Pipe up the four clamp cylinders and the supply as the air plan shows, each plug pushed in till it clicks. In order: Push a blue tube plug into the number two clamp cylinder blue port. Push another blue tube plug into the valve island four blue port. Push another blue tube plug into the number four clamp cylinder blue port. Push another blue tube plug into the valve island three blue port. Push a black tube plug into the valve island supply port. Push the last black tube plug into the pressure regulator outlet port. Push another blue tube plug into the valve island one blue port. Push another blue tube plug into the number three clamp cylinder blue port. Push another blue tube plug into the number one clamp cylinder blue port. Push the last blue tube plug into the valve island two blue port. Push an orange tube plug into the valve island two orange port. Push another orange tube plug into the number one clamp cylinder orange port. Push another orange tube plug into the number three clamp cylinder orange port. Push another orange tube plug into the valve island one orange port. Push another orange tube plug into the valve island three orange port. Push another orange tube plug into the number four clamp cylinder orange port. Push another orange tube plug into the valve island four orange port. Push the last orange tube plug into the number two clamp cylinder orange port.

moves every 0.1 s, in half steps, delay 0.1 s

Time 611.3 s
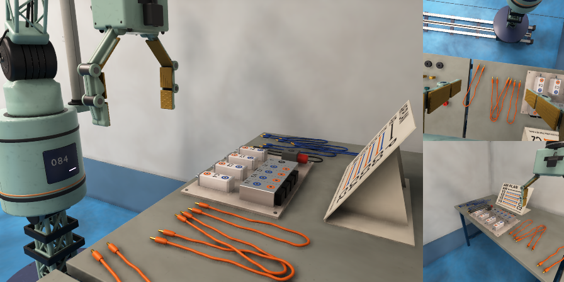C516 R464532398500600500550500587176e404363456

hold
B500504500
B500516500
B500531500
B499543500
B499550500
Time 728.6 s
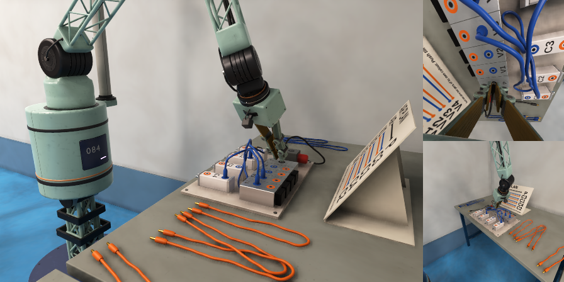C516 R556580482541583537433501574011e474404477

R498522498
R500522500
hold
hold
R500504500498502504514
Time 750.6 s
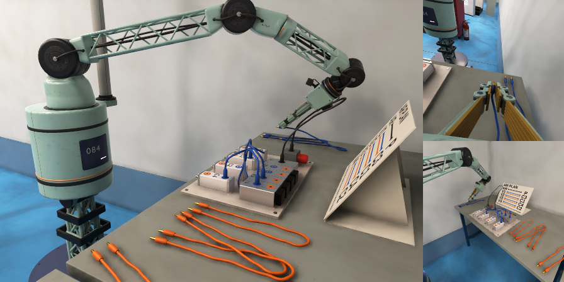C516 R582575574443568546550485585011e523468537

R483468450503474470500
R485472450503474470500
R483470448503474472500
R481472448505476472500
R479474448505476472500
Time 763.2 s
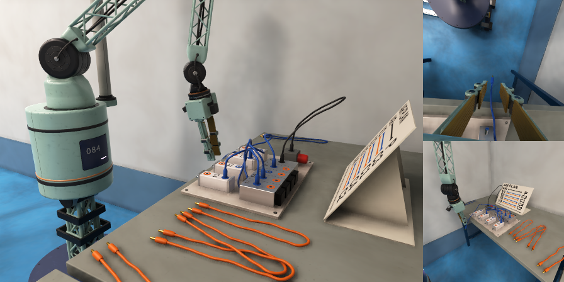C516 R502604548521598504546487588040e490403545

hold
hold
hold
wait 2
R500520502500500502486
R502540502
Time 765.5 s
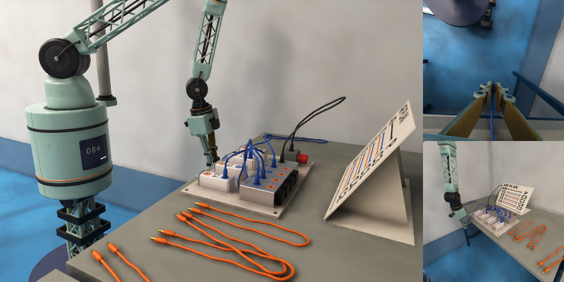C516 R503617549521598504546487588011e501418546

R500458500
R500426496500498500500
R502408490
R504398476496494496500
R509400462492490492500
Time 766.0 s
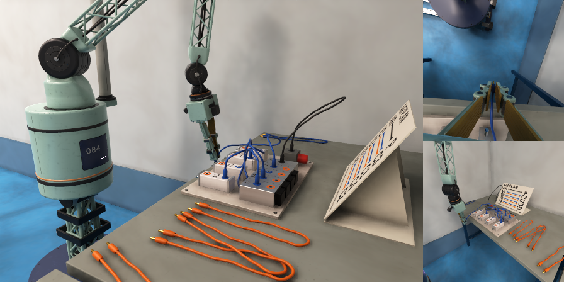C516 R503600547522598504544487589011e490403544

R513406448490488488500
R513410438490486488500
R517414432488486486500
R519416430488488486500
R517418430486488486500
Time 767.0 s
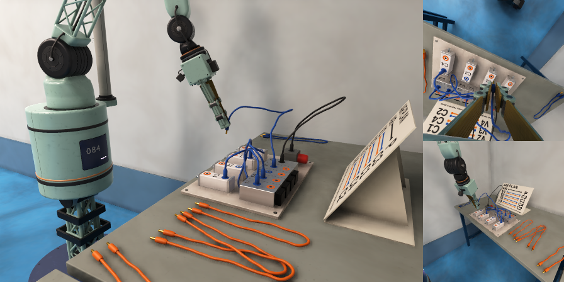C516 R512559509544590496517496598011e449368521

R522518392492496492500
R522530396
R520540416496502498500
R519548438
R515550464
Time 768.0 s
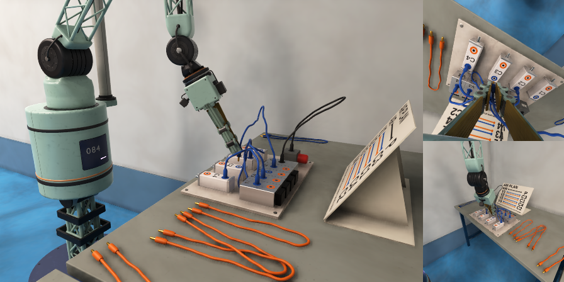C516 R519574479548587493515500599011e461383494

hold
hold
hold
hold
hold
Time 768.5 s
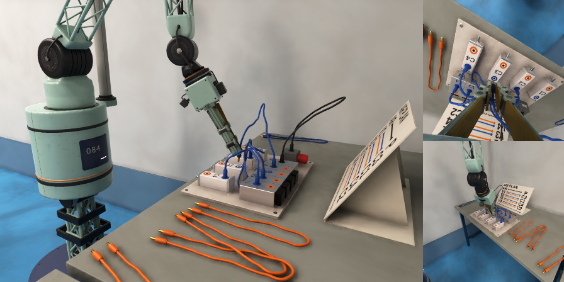C516 R519574479548588493515500599011e461384494

R502512502
R504524502
R504530500
R500526500
R500516500
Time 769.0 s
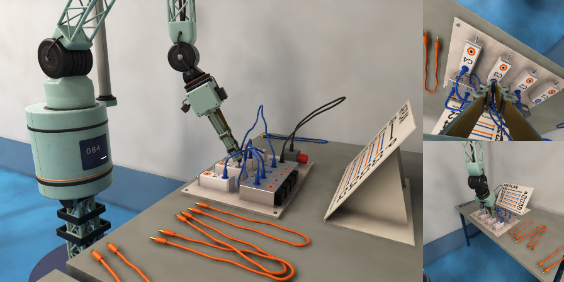C516 R520579479548588493515500599011e465387492

hold
hold
hold
hold
R498510500
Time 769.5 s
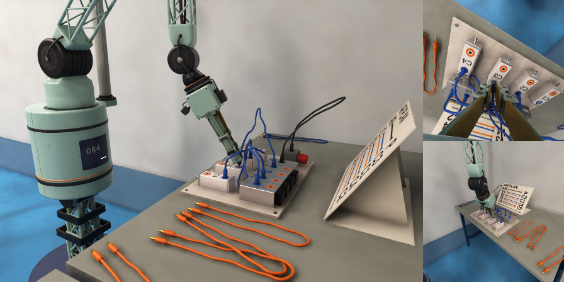C516 R520580479548588493515500599011e467389491

R494516500
R494522500
R496522500
R498520500
hold
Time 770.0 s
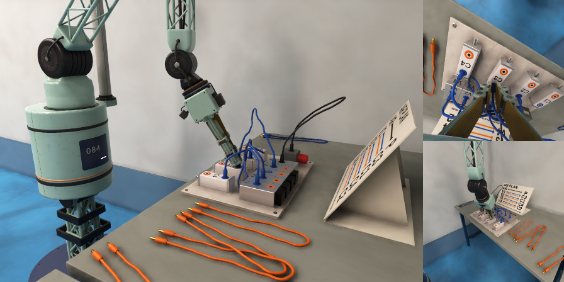C516 R519583479549587493515500599011e469392490

hold
hold
hold
R498506500500500504514
R498500500500500504509
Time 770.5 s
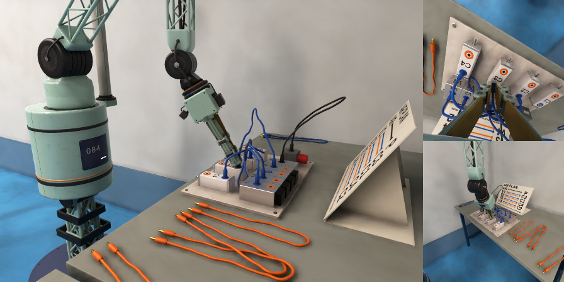C516 R519583479549587493515500599011e469392490

R498498500
R500498500
hold
hold
hold
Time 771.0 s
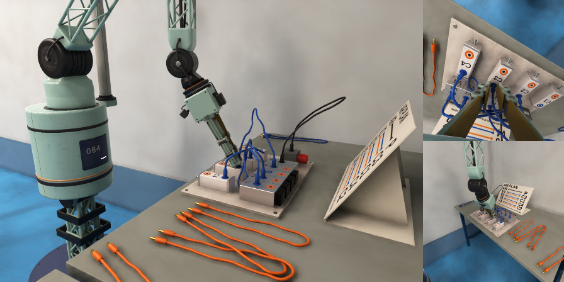C516 R519583479548587493515500599020e468391490

hold
R492484502
R482464504500500498500
R468434509498502496500
R462422517
R469438551500500508500
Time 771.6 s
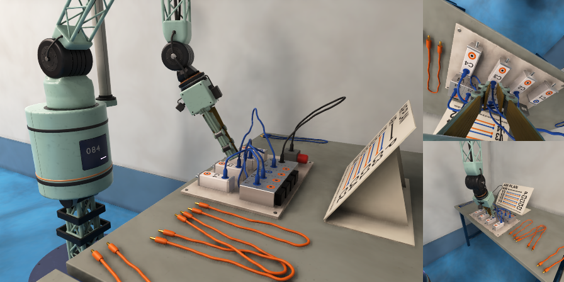C516 R514573481549586491515501599020e457380495

R488468584502500518500
R506488608505500526500
R508492610507502528500
R512498602509502528500
R516500592508502524500
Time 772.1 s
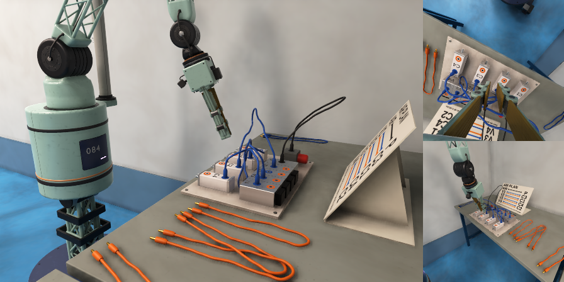C516 R512566502536593493517501599020e453372515

R518500590506502524500
R520502602503504526500
R524506616501506528500
R530502613503508528500
R534500607507510528500
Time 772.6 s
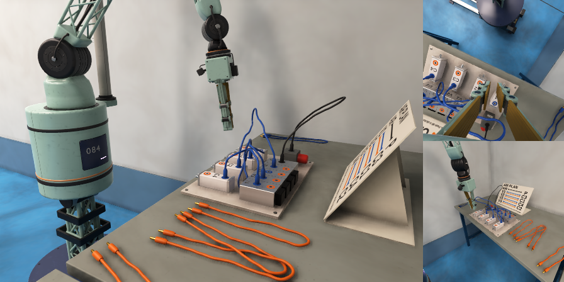C516 R517565530510599494522504598020e460374538

R538502607511514530500
R544502605513516530530
R550502603515518530500
R554504599515518530500
R558504593517518530500
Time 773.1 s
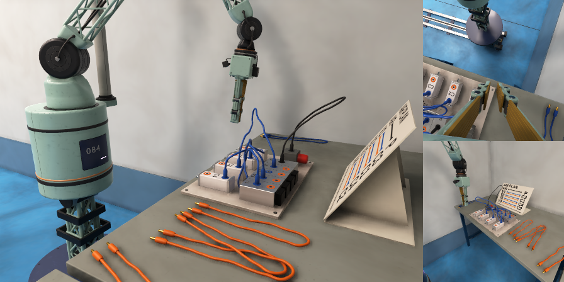C516 R528564557482598500534507594032e475388551

R560506591521520530500
R564506585523520530500
R566506583523518530500
R570506581525516530500
R571508577527516529500
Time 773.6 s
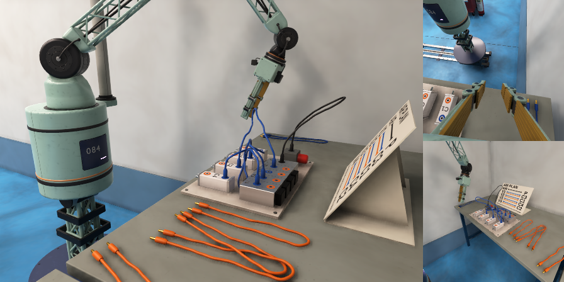C516 R545565580457589516547507588050e497413556

R573510571527514527500
R569512567526510525500
R563516559526508519500
R561522553526506517500
R555530545524506516500
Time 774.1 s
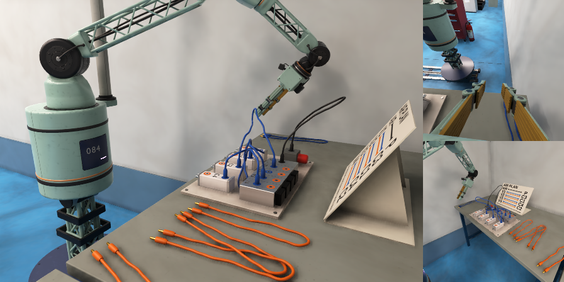C516 R563567598440572534553504585050e515447557

R543558533518504514500
R524570522514504510500
R512564512
R506546504508504502500
R504524502
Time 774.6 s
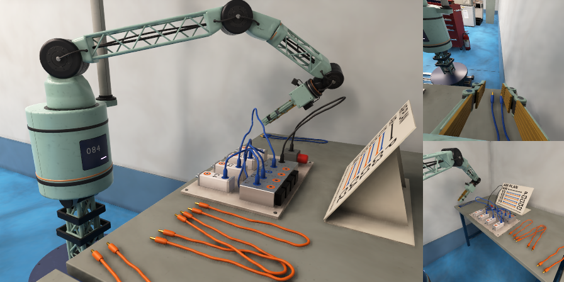C516 R570580604434563540553502585050e522471558

R502512500
hold
R500502500500500498500
hold
hold
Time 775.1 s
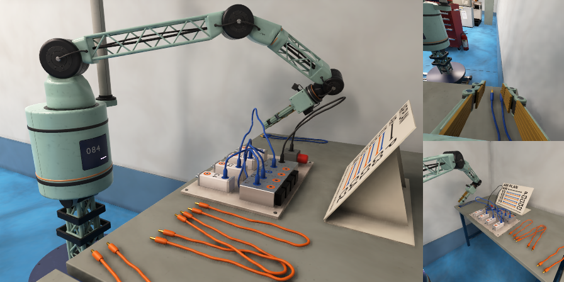C516 R571583604434562542554500584050e523474557

R502500500
hold
hold
hold
R500516502500492502472
R500532504502486502500
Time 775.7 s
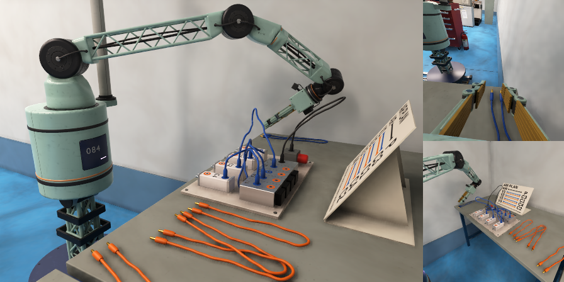C516 R571583604434562542553500585050e523474557

R500540506502488502500
R500534502
R500532500
R500530500
R500520500
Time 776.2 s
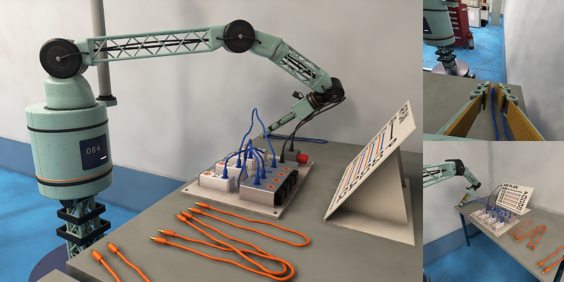C516 R571593605430561538547500588022e525488560

R500514500
R500510500
R500506500
R500502500
R500500500498500500478
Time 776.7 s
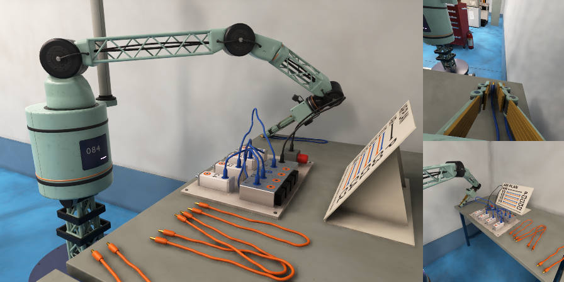C516 R571596605431561538547500588022e525490559

hold
R500500500500500500500
hold
hold
hold
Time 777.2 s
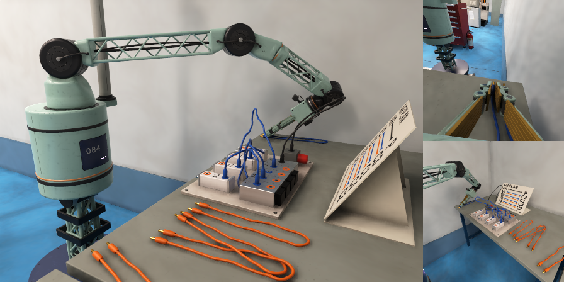C516 R571596605431561537547500588011e525490560

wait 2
R500482498
R502462496
R506434484494504494500
R507420472486508490500
R507426462478510484500
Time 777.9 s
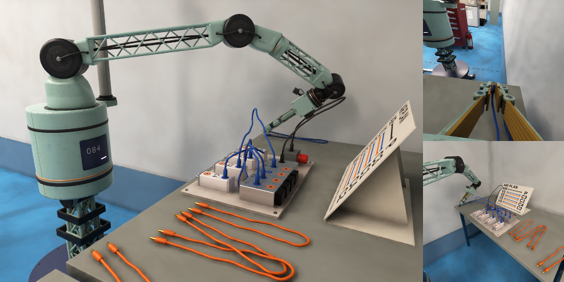C516 R572586602432563538550501587011e524482559

R507448460472512481500
R503462458470512479500
R501468456470512477500
R497474452468512477500
R489480450468512477500
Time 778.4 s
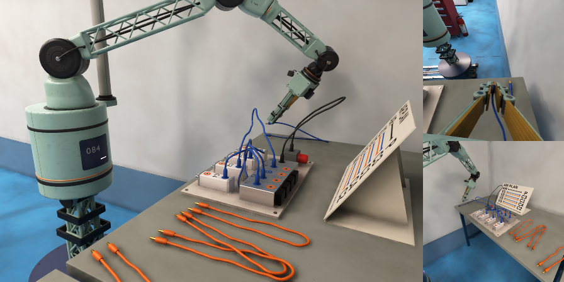C516 R572574591450581529562511578011e515447556

R483484452468510479500
R479486450468512479500
R477490450468512479500
R475490448468512479500
R475492450468512479500
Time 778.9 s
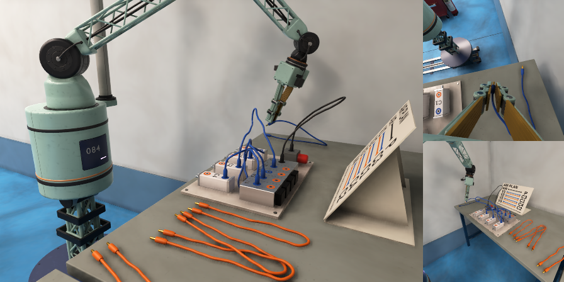C516 R567570576471595509575517564011e499416557

R475494450468512479500
R475494452468514479500
R475494450468514481500
R475496450468514481500
R475498450466514481500
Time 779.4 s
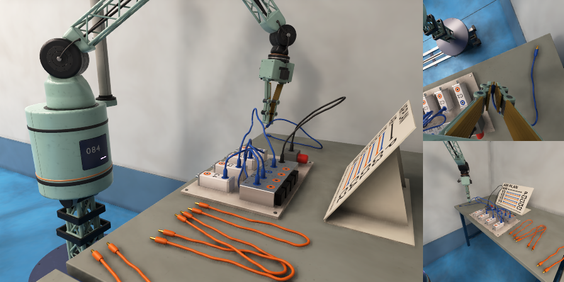C516 R561569563488599488585516550011e489403559

R475498452466514481500
R477496452468514481500
R477498450468514481500
R477500450468514481500
R477500450466514481500
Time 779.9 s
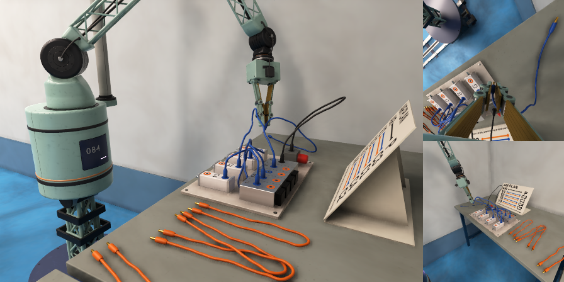C516 R553569548504592461594510532011e481396566

R477500448466514481500
R477500440468514481500
R475502430472512481500
R479512440482508488500
R487522458490504496500
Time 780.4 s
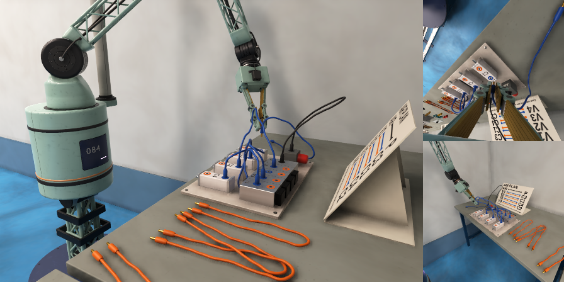C516 R547569534513580442598500521011e481397569

R493530472
R498532480
R500522488
R500510496
hold
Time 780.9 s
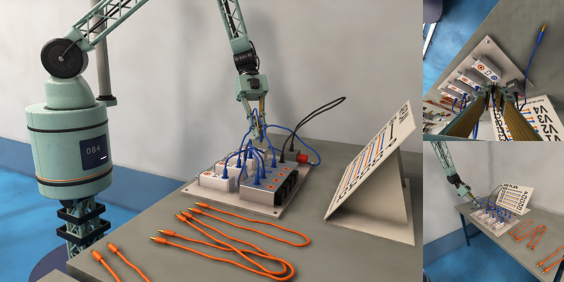C516 R546576528512578439598501520011e486402568

R500500500
hold
hold
hold
hold
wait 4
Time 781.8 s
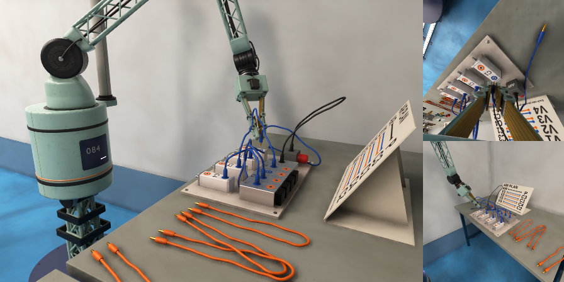C516 R546576528512578439598500520011e486402568

hold
hold
hold
R500512500
R498522502
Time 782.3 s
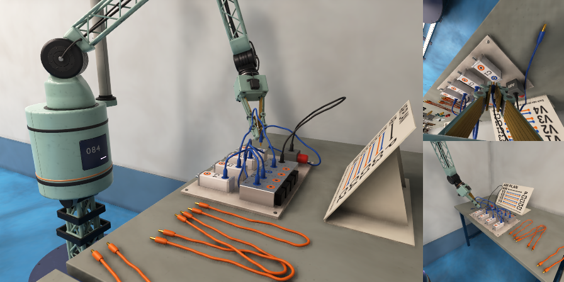C516 R546576528512578439598500520011e486402568

R500528502
R500526500
R500518500
hold
hold
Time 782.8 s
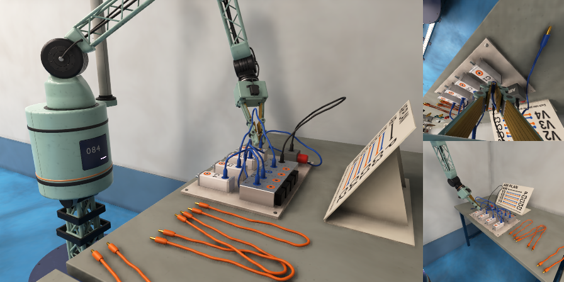C516 R546582528512578439598501520011e490407569

hold
R500500500508500502500
R500500498516500502500
R500500498522500504500
R500504498522500504500
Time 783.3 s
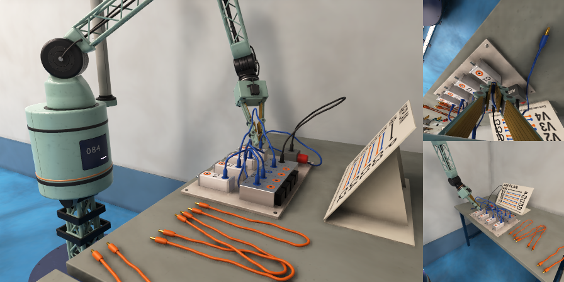C516 R546582528512582444598500520011e488404563

R500506498
R500512500
R500518500
R500522500502500502500
R500518500
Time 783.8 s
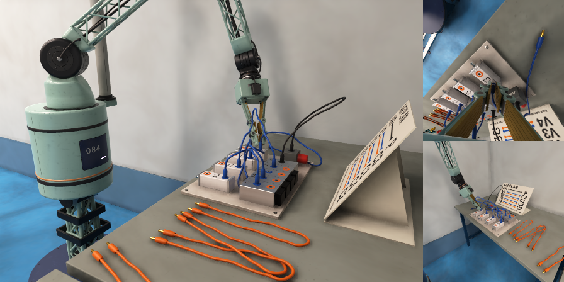C516 R546583528511586450598500520011e488403561

hold
hold
R500506498502500502515
R500500498502500502509
R500498498
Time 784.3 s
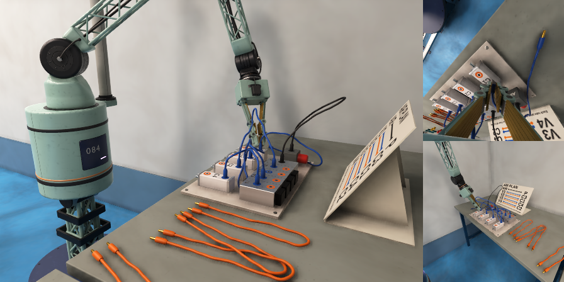C516 R546583528510586450598500520011e488403561

hold
hold
hold
hold
hold
R498484508
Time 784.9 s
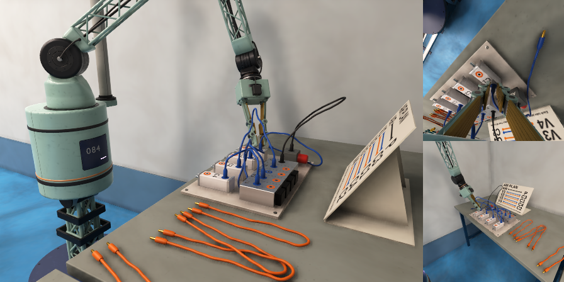C516 R546583527510586451598500520020e488403560

R496464518
R493438532
R493424538504500502500
R501438540516500506500
R513462534526498509500
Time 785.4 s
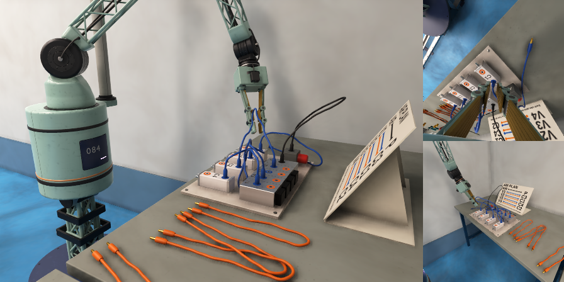C516 R545568536510589455598500521020e477391562

R522486526534496511500
R522494526538498511500
R524498524538498509500
R526498521538496509530
R524496522540496509500
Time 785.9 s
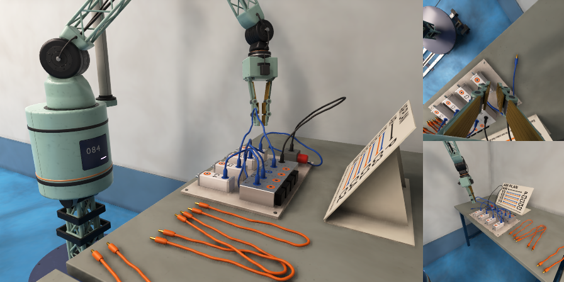C516 R550565542502598480597503524020e476389553

R524500522542496511500
R524500524540496509500
R526500521540496509500
R524502522542498509500
R526504521542498509500
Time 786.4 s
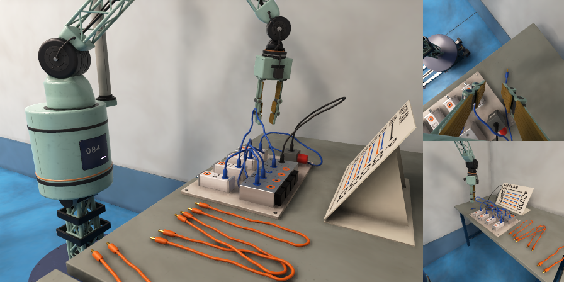C516 R556565548493599512596504528050e481393540

R524504524540496509500
R526504523540496509500
R524506522542498509500
R524508522542498509500
R524516524542498509500
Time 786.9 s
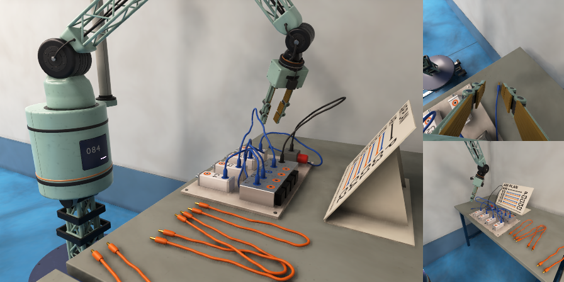C516 R562565555483588543595503532050e492406527

R524530522538498509500
R516554516530500505500
R510572510522500504500
R504568504
R502552500
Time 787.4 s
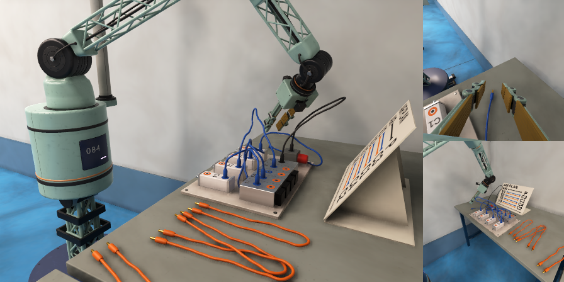C516 R567578559475574563593501535050e506428518

R498526500
R500514500
hold
hold
hold
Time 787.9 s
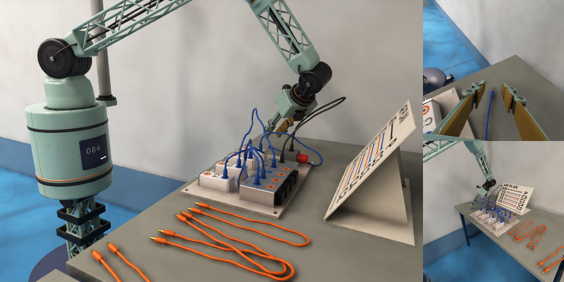C516 R567583559476573564594500535050e508433517

hold
hold
R500512500492504496472
R498526502484506494500
R496532506480508494500
R498538504478508494500
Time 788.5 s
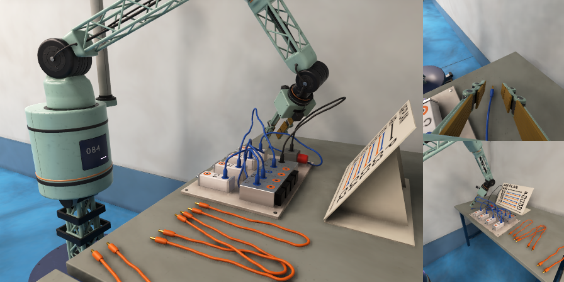C516 R566585559479577561595500533044e508431519

R498538502486504494500
R500534500
R500526498
R500512500498500500500
hold
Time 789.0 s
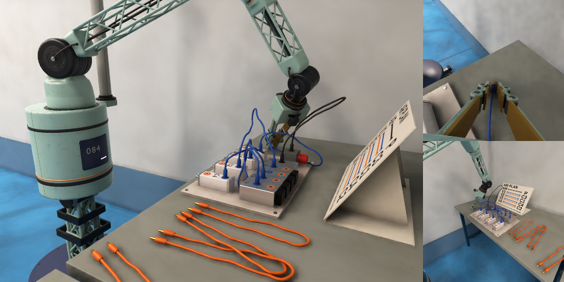C516 R566595560484582554596500529022e508431522

hold
hold
R500500500500500500478
hold
hold
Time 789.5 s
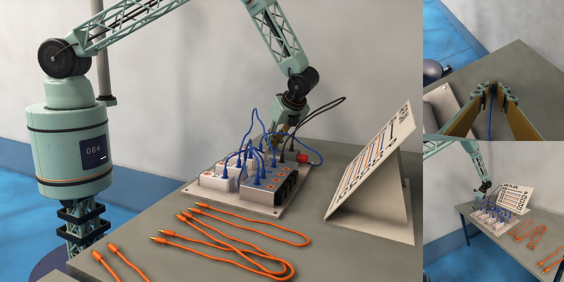C516 R566595560483583553596500529022e508432523

hold
hold
hold
hold
hold
R498482500500500498500
